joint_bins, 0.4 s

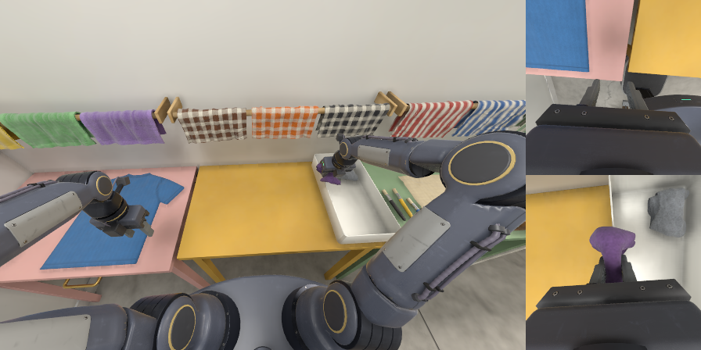R joints 9 22 0 101 -27 36 6, 528 -303 139, 36 1 -93, 1 -100 0, 25. L joints -1 -7 -21 121 -25 61 -8, 290 360 172, -1 1 -100, 0 -100 -1, 48. Torso joints 480. Base. Head -3 49. Camera 50 -4 691, 66 -3 -75, -5 -100 0

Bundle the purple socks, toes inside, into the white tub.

144 149 132 95 138 133 105 49 128 128 128 128 128 128 128 112 128 128 128 128 128 128
